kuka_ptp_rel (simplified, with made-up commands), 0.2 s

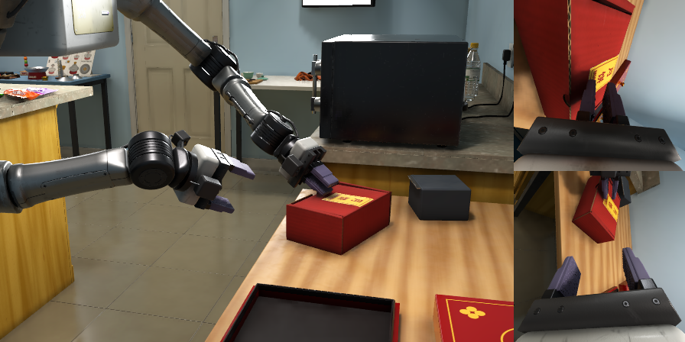R joints -27 -2 -14 126 -153 43 -110, 346 -63 147, 74 53 -42, 51 -2 86, 65. L joints 41 41 -83 98 -8 -27 -21, 522 121 99, 70 -48 -53, 44 -30 85, 15. Torso joints 566. Base. Camera 454 -1043 453, -7 96 -27, 100 7 0

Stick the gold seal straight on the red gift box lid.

R: PTP_REL {A1 0.08, A2 0.12, A3 0.11, A4 0.05, A5 0.09, A6 0.08, A7 0.03}
L: PTP_REL {A1 2.51, A2 -2.86, A3 -0.95, A4 -3.21, A5 2.43, A6 0.23, A7 -0.88}
